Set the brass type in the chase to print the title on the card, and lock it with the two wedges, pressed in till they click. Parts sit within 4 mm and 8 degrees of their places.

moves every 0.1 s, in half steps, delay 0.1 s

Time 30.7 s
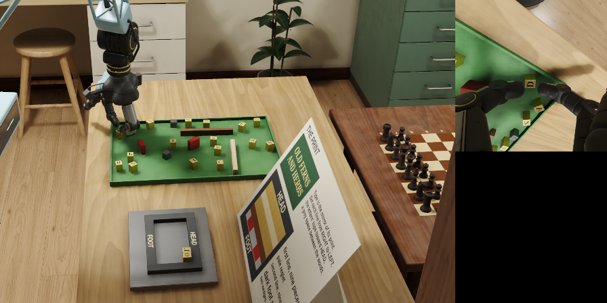C533 R438753654496600506441493580019t500478658i530624657m500520660r470624657e425585592

hold
hold
hold
Rt500504500m500496500
R500502500t500505500m500494500
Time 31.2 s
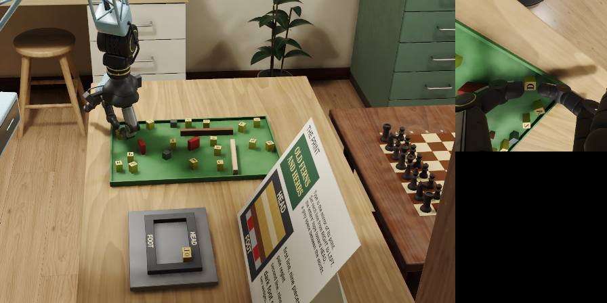C533 R438754654496600506441493580018t500478658i530624657m500520660r470624657e426585593

Rt500505500
Rt500499500m500494500
Rt500500499m500497498r500499501
Rt500502498i500497502m500495497r500495504
R498498499i500495504r500493506
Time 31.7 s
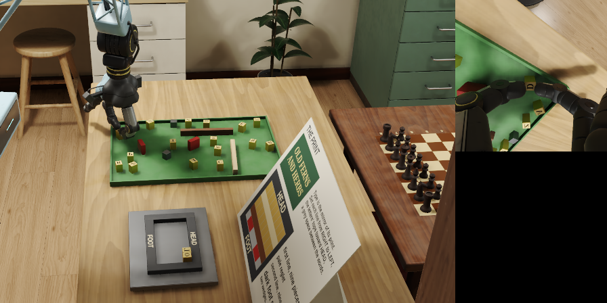C533 R438754654496600506441493580011t500480658i530624658m500515660r470624657e426585593

R498490499t500504498i500494505m500496498r500492506
R500478500i500492506r500492506
R501462498t500504498i500492506m500495497r500492506
R502450494500502500500t500505498i500492506m500494497r500492505
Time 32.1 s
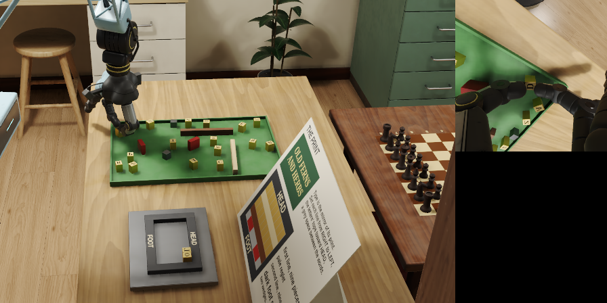C533 R438751654496600506441493580010t500481658i530616664m500514660r470614665e424584592

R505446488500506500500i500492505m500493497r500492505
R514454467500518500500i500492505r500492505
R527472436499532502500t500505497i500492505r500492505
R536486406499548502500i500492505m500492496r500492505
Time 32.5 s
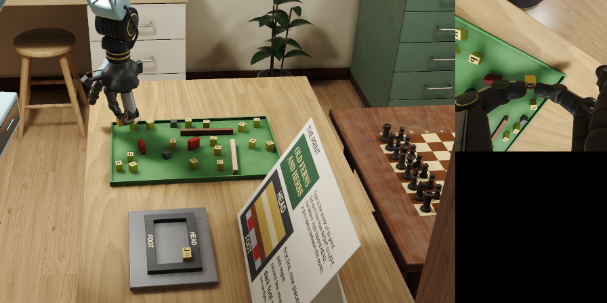C533 R440741649497600506448493585010t500481658i530606671m500515660r470605671e418578584

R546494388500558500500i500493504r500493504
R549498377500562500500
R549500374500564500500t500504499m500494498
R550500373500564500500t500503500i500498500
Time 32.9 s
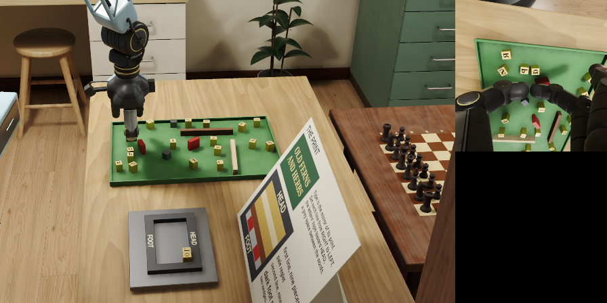C533 R450740625499600507489493599000t500485656i530599675m500508657r470597676e412573573

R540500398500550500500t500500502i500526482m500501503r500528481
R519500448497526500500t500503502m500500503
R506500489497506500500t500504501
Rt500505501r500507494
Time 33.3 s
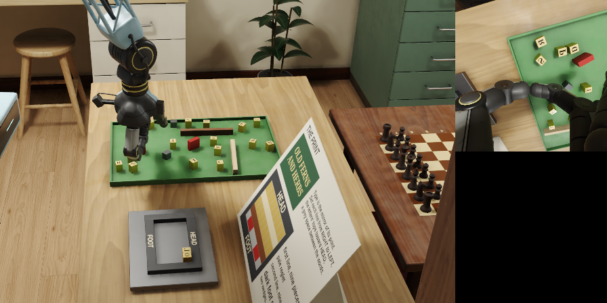C533 R456740608501600507518493598000t500486658i530621660m500508660r470621660e409571565

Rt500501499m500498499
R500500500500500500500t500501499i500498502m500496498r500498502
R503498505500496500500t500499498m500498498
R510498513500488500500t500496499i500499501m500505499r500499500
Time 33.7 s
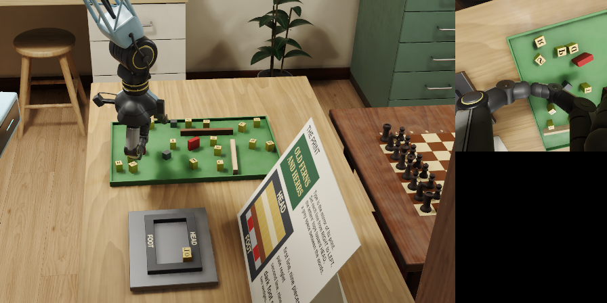C533 R457740609501600507518493598000t500488658i530624658m500508660r470624658e409572565

R525498539500468500500t500492500i500501498m500511500r500501498
R544498570500444500500t500492501i500502498m500511501r500503497
R562500595500424500500i500503497r500503497
R572500608500412500500t500497500i500503497r500503497
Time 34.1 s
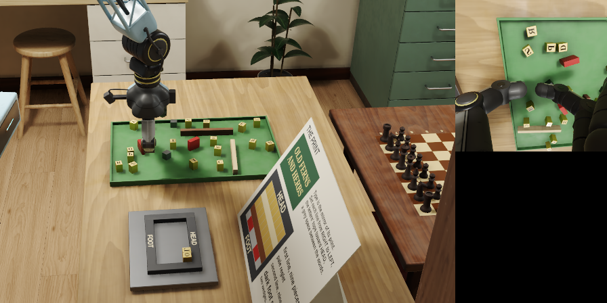C533 R463739619499600507487493599013t500481658i530621660m500518660r470620661e415575566

R575500616500406500500i500505496r500503497
R575500619501404498500t500499500r500503497
R575504616501406498500i500503497r500503497
R573508612501410498500r500503497
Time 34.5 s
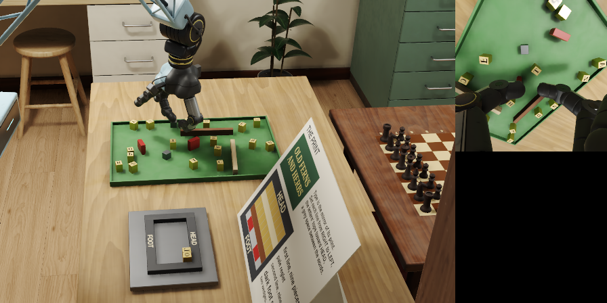C533 R479739644494600504426493567017t500479658i530625657m500519660r470618663e435589568

R567514607501416498500r500503497
R562520598501422498500
R546522574503442497500r500505496
R527516543503466497500r500506495
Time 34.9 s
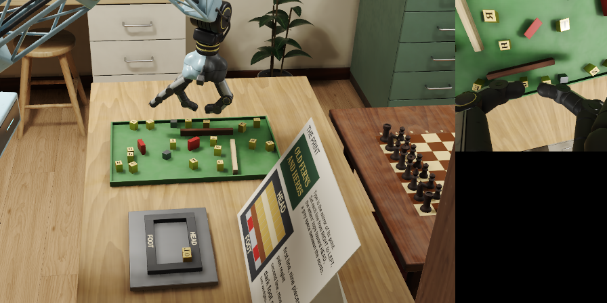C533 R493742665492600500401492513017t500479658i530625657m500519660r470615665e453609577

R510506519501486498500r500505496
R502502504501496498500r500505496
Rr500505496
R500498497r500505496
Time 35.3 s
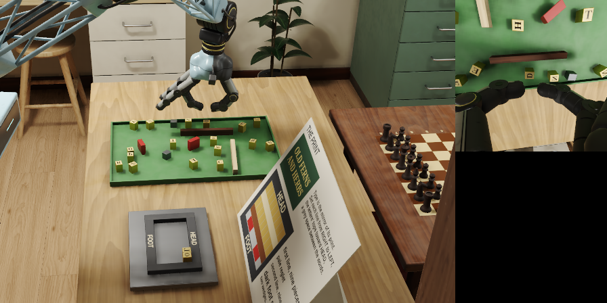C533 R496744669492600500400492502017t500478658i530625657m500519660r470621661e456615580

R500498500
hold
R500502500r500502498
R498510499
R498520499
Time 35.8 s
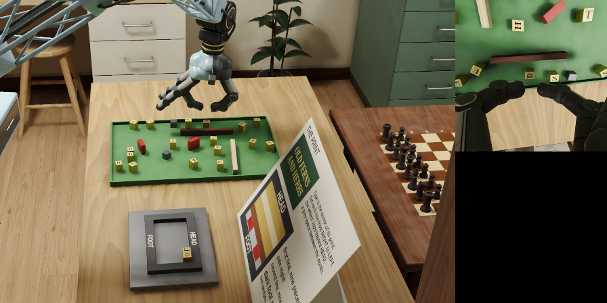C533 R496744669493600500400493502017t500478658i530625657m500519660r470623659e456615580

R498530499
R498532499
R499532502
R499526502
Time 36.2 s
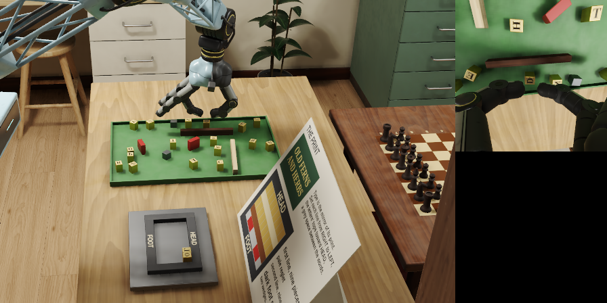C533 R495750669493600500400493503017t500478658i530625657m500519660r470623659e458618581

R500516500
R498508499
hold
hold
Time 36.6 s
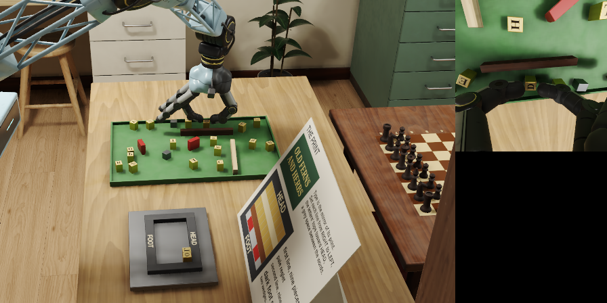C533 R495754669493600500400493503017t500478658i530625657m500519660r470623659e459620582

hold
Rt500502500m500497500r500502498
Rt500505500m500495500
Rm500495500
Rt500504500m500494500
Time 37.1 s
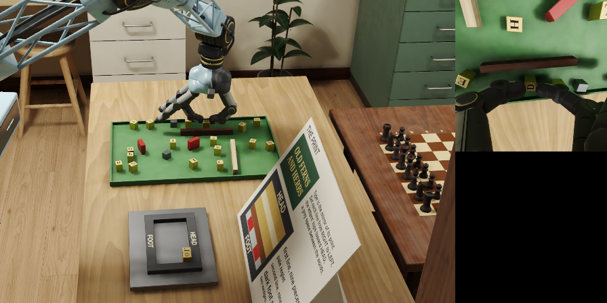C533 R495754669493600500400493503012t500481658i530625657m500516661r470622659e459620582

Rt500500499m500498498r500502498
Rt500501498i500496503m500495497r500500499
Rt500502498i500493506r500498502
Rt500503498i500493506m500494497r500497503
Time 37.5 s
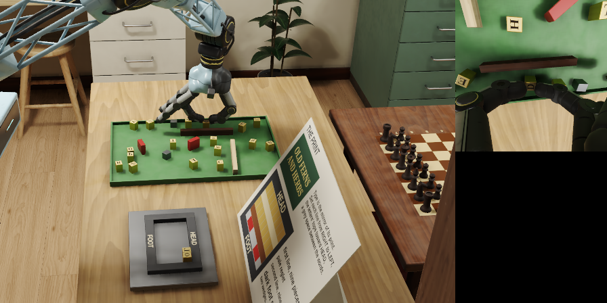C533 R495754669493600500400493503010t500481658i530622659m500515660r470620661e459620582

Rt500504498i500492506r500496503
Ri500492506m500493497r500495504
Rt500505498i500492506r500494504
Ri500492505m500492497r500493505
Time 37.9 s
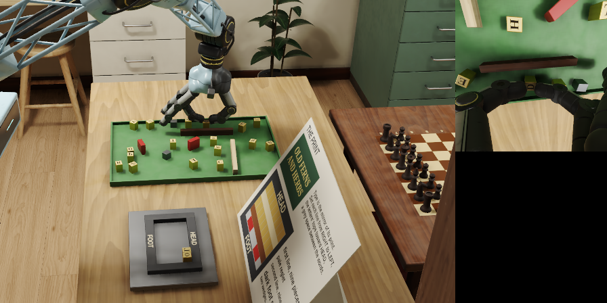C533 R495754669493600500400493503010t500481658i530613666m500515660r470615665e459620582

Ri500492505r500494504
Ri500492505m500492496r500493504
R500498500i500492505
R500494500i500493504r500495503
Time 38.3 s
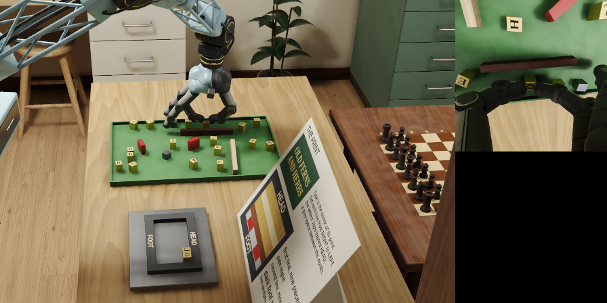C533 R495754669493600500400493503010t500481658i530604672m500515660r470606671e459620582

R500490500i500496502r500494503
R500488500
R500490500t500505497i500498500
Ri500498501r500496502
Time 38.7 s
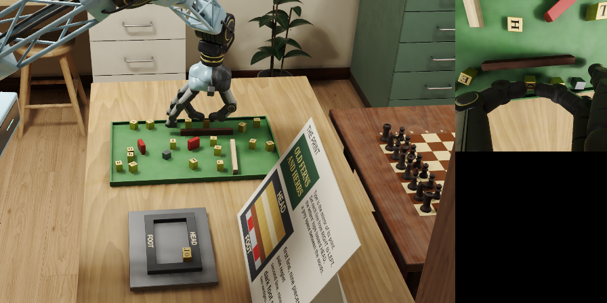C533 R495752669493600500400493503010t500481658i530598675m500515660r470600674e458619582

Ri500497501
R501498498
hold
hold
R500490500
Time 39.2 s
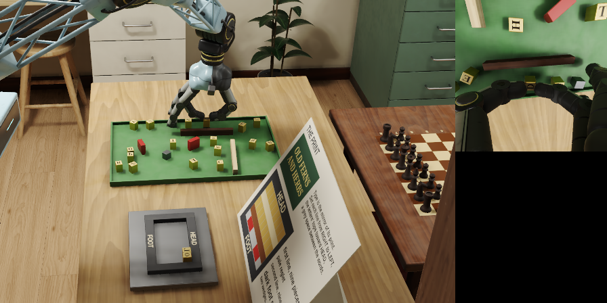C533 R495751669493600500400493503010t500481658i530595676m500515660r470597676e458618582

R498476499500502500500
R498458490500506500500
R498448477500516500500
R497454443500536500500
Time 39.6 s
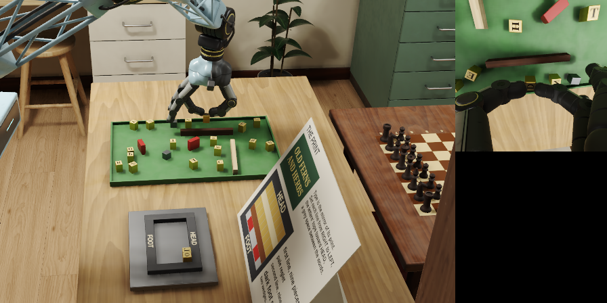C533 R495747668493600500400493504010t500481658i530594676m500515660r470596676e456615581

R493468408500558500500
R491484379500576500500
R490492365500586500500
R489498356500590503500
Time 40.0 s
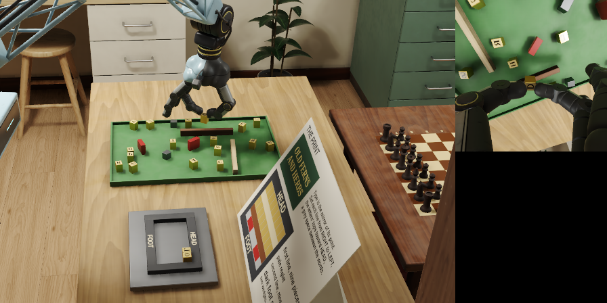C533 R494740651494600503410494542010t500481658i530595676m500515660r470596676e447602570

R489498356500592503500
R489500359499592502500
R488500361499590502500
R489498359499590502500
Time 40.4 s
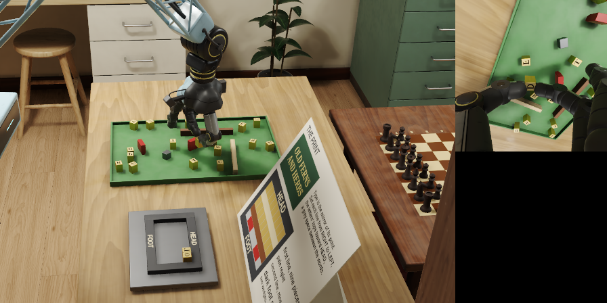C533 R492740621497600507457493590010t500481658i530595676m500515660r470596676e434589559

R489498356500590500500
R489498359500590500500
R488500361499590502500
R488500361499590502500
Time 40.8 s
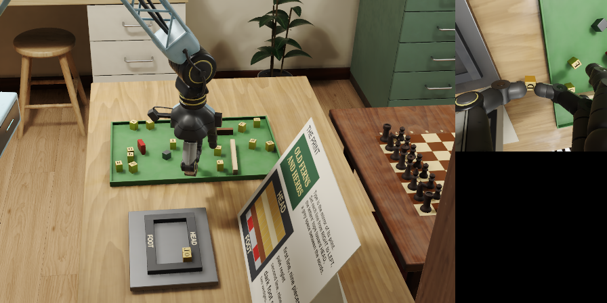C533 R490739591502600508523492597010t500481658i530595676m500515660r470596676e423580553

R488500361497590500500
R488502361497590500500
R491506363500588500500
R491514376500580500500
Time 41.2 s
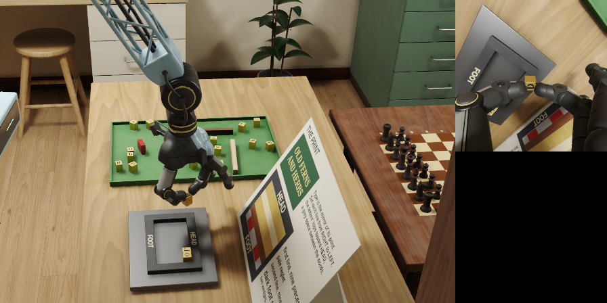C533 R487740560506600505579493561010t500481658i530595676m500515660r470596676e416577549

R491518394497568500500
R493516432497544500500
R498510465497522500500
hold
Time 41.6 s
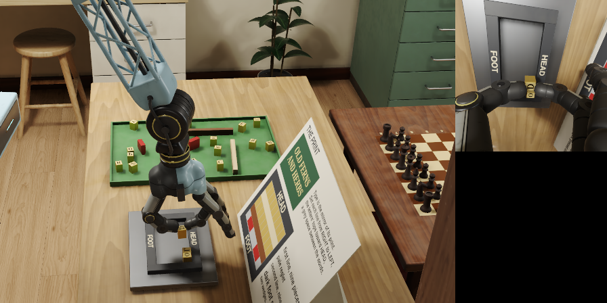C533 R486743538507600502599493515010t500481658i530595676m500515660r470596676e417577545

R500502500
hold
R500500500500500500500
hold
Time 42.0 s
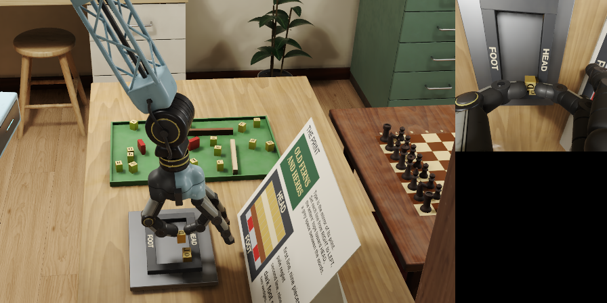C533 R486744537507600501599493512010t500481658i530595676m500515660r470596676e417578545

hold
R504508501
R509516502
R510524500
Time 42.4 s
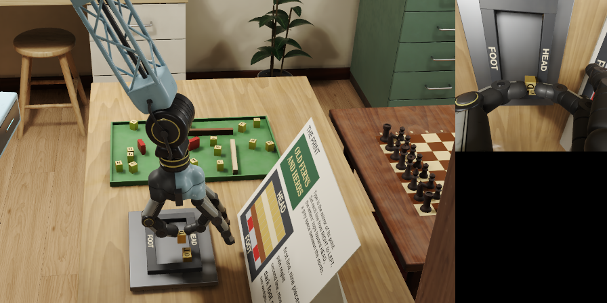C533 R486744537507600501599493512010t500481658i530595676m500515660r470596676e418578545

R508524499
R506522499
R504518498
R503514497
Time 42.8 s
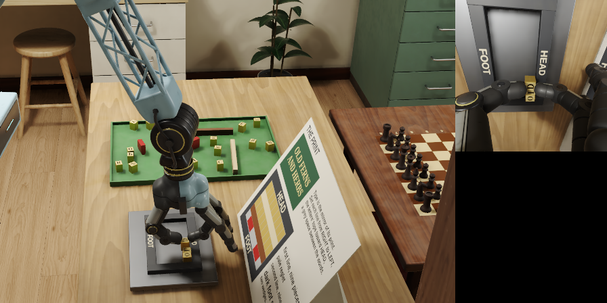C533 R488749537507600501599493512010t500481658i530595676m500515660r470596676e423582544

R501510498
R501504498
hold
hold
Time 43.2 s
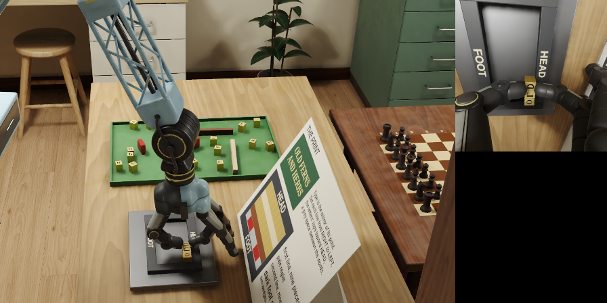C533 R488752536507600501599493512010t500481658i530595676m500515660r470596676e425583544

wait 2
Rt500503498m500496498
Rt500499500m500499500
Rm500501500
Rt500499500
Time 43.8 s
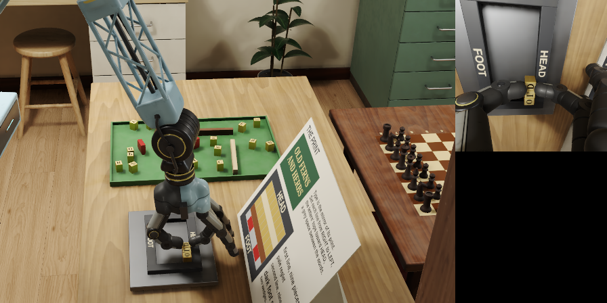C533 R488752536507600501599493512010t500481658i530595676m500515660r470596676e424583544

Rt500498500m500502500
Rm500502500
Rt500497500i500506497m500504500r500505497
Rt500498500i500516491r500516491
Rt500499500i500520488r500520488
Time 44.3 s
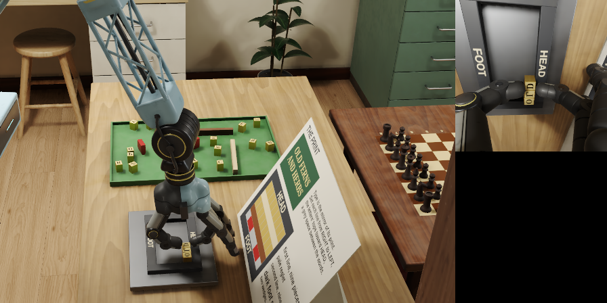C533 R488752536507600501599493512016t500478658i530598675m500518660r470599675e424583544

Ri500519488r500516489
R500494500i500515490r500512491
R500484500i500510493r500509493
R499468504r500506495
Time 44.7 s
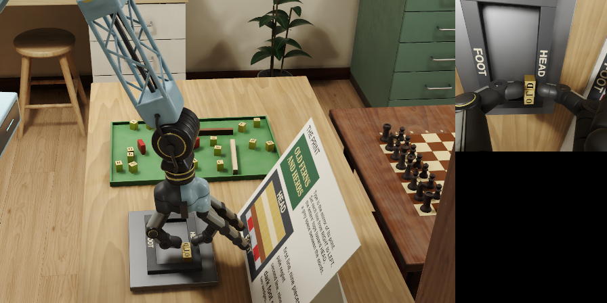C533 R488751536507600501599493512018t500478658i530621660m500519660r470620661e424583544

R497450513500498500500i500502498
R494448536500494500500i500502498r500502498
R485460568500486500500
R483476600500478500500r500503497
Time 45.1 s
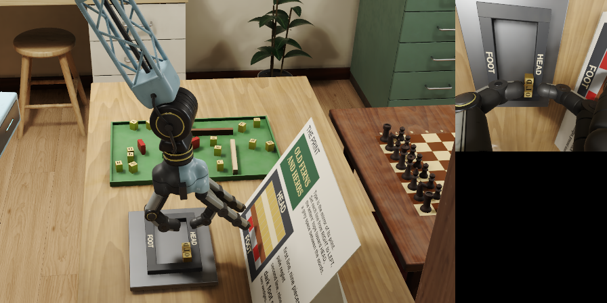C533 R487741541508600501599492515018t500478658i530622659m500519660r470622659e417577547

R479490617499474502500
R477498626500474503500
R476500630502474501500i500503497
R476500630500472500500r500504496
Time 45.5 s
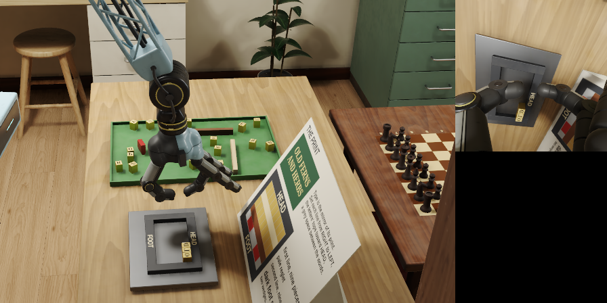C533 R482739567506600502594493533018t500478658i530622659m500519660r470622659e414574557

R474500629500472500500
R476500630502472501500
R477500629503474500500
R477502629503474500500
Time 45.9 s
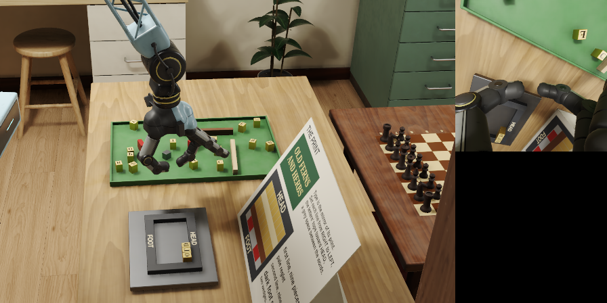C533 R477739595506600503585493552018t500478658i530622659m500519660r470622659e413573569

R477508629502472501500
R478516622502474501500
R479524610502476501500
R484526583501482498500
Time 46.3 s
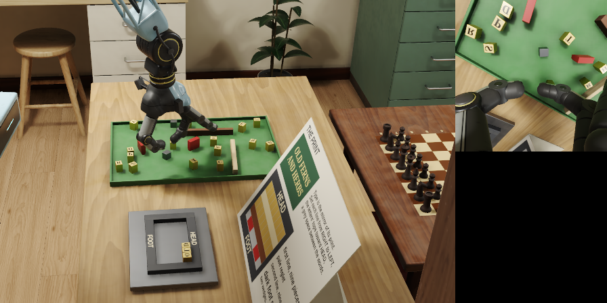C533 R472742622505600504574493567018t500478658i530622659m500519660r470622659e415576581

R492520548501490498500
R496508520
R498502506
hold
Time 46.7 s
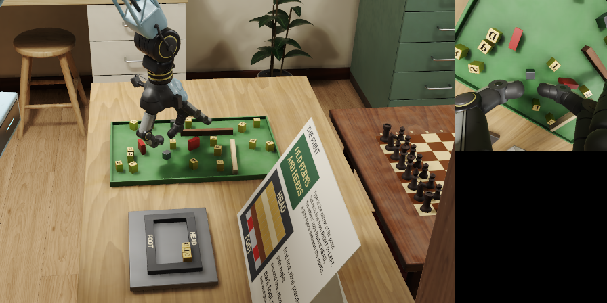C533 R470745631505600505569493572018t500478658i530622659m500520660r470622659e418579588

hold
hold
R501508498500498500500
R504520498
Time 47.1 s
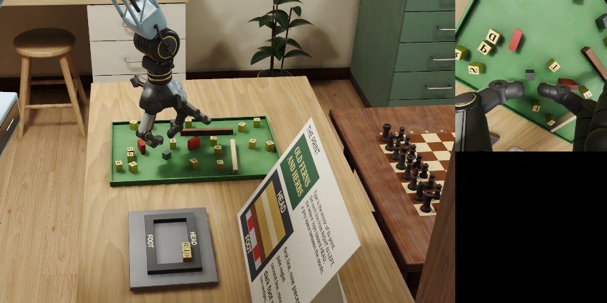C533 R470745631505600505569493572018t500478658i530622659m500520660r470622659e418579588

R506530499
R504534501
R502532501500498500500
R500528497
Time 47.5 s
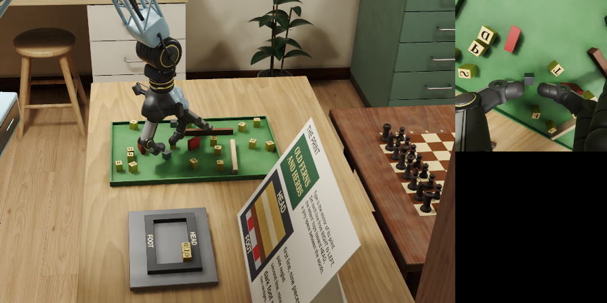C533 R471752631505600505568493573018t500478658i530622659m500520660r470622659e422582590

R500518497
R498510499
hold
hold
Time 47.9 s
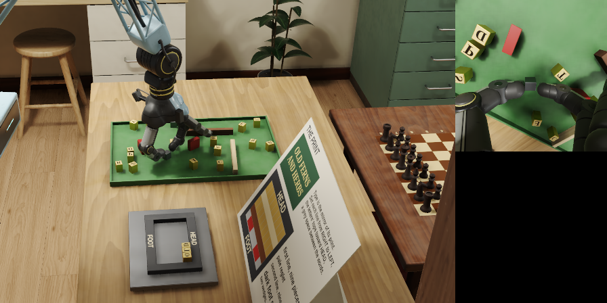C533 R471755631505600505568493573018t500478658i530622659m500520660r470622659e425584592

hold
Rt500502500i500503497m500498500r500503498
Rt500505500m500494500
Rt500505500
Rt500504500i500503497m500494500
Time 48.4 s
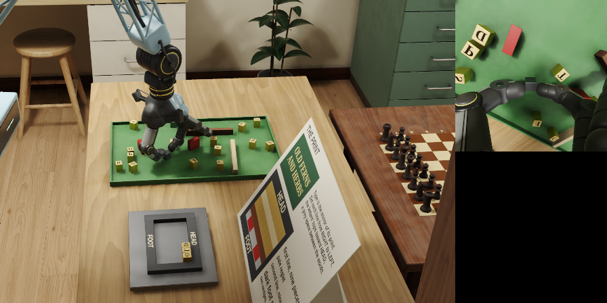C533 R471755631505600505568493573013t500480658i530622660m500516661r470624658e425585592

Rt500500499m500498498
Rt500501498i500501499m500495496r500497503
Rt500502498i500499501m500495496r500493506
R500498500i500497502m500495498r500493506
R500494500t500503499i500496503r500492506
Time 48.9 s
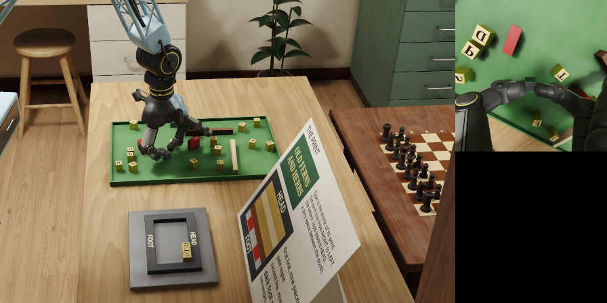C533 R471755631505600505568493573010t500481657i530620661m500515659r470622659e425584592

R500490500t500504498i500495504m500494498r500492506
R500484500t500505498i500492506m500493497r500492506
R501470498i500492506m500492497r500492505
R501456498t500506497r500492505
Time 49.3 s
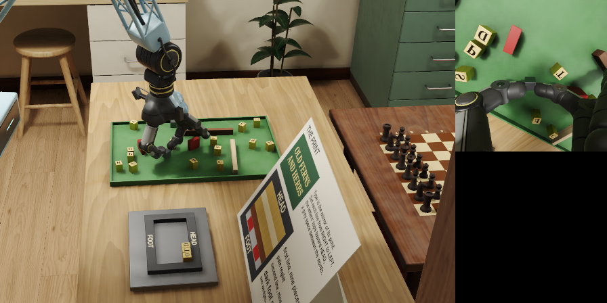C533 R471753631505600505568493573010t500481658i530614666m500514660r470612667e424583591

R500450490500502500500i500496503m500492496r500492505
R503452477500506500500i500498501r500492504
R510464441500514500500
R516478405500522500500r500496502
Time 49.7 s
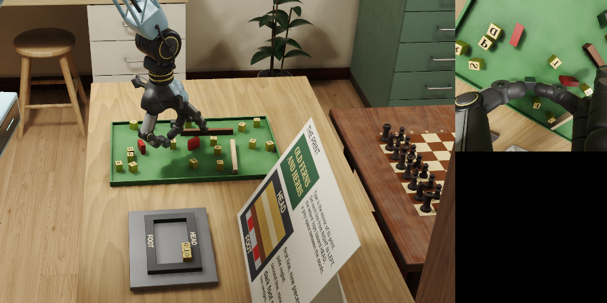C533 R471744629505600505569493572010t500481658i530608670m500514661r470602673e417578586

R519492376502528501500r500495502
R519498363502530501500
R522500357500532500500
R521500354499532502500
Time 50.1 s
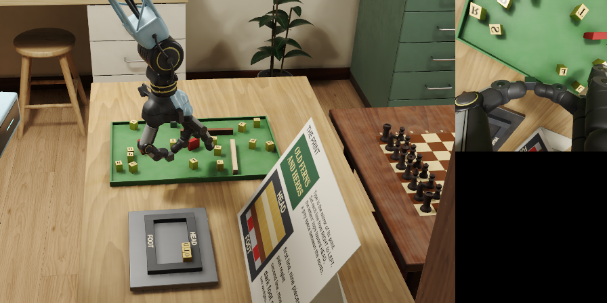C533 R475741605506600505581492557010t500481658i530602674m500514661r470596676e414575574

R523498356499532502500
R523500356497532500500
R522502357498532499500e503504440
R521508362498532499500e508510437
